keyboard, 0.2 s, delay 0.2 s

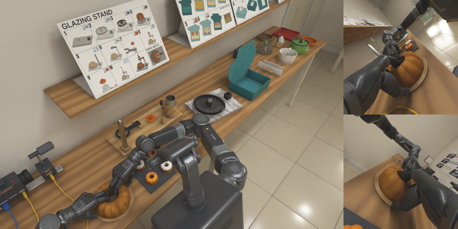R -224 947 512, -28 90 -34, -57 -44 -69, 68, tips 15 5 125, 24 88 126, 6 88 125, -10 40 66, -21 39 60. L -298 946 426, 28 90 34, -57 44 -69, 67, tips 15 -6 124, 24 -88 126, 6 -88 125, -10 -40 66, -21 -39 60. Base. Camera 987, 0 69 72, 100 0 0

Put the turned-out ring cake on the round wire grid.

R> s1 x7 thumb 0 4 0 index 0 -3 0 middle 0 -5 0 L> w1 x10 thumb 0 -7 0 index 0 4 0 middle 0 5 0
